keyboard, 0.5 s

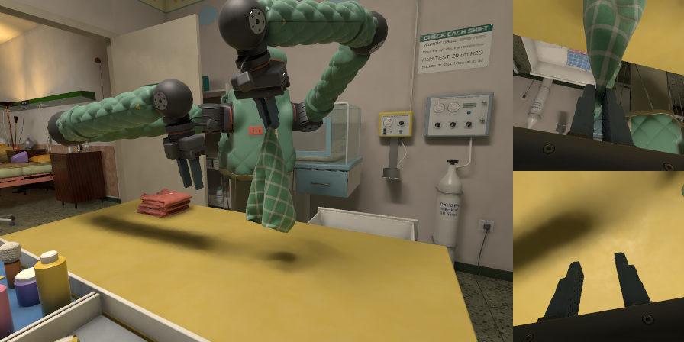R -164 131 646, 12 98 15, 77 0 -64, 36. L 35 -16 607, 27 84 46, -87 1 49, 10. Base. Camera 1143, 0 16 99, 100 2 0

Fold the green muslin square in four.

L> x4
